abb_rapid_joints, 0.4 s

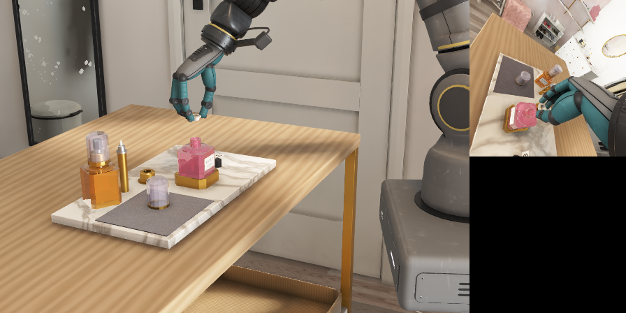R joints 37 17 6 101 41 51 -86, 487 -140 961, 0 0 -100, 85 53 0, 12, tips 13 25 104, 20 50 106, 5 49 105. Torso joints 503. Camera 304 1022 1298, 9 -94 -33, -100 -9 -2
MoveAbsJ [36.6,17.4,6.3,100.6,41.0,51.1,-86.0], vmax, fine, tool0;
g_MoveTo 11.6;
Set_thumb [12.6,25.5,104.5];
Set_index [20.1,50.4,105.9];
Set_middle [5.4,49.1,105.0];
Set_torso [503.2];

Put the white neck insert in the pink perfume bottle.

MoveAbsJ [36.5,20.1,6.4,100.2,41.1,50.3,-86.6], vmax, fine, tool0;
g_MoveTo 0.0;
Set_thumb [12.8,29.8,103.5];
Set_index [19.8,47.2,104.8];
Set_middle [5.4,47.6,104.3];
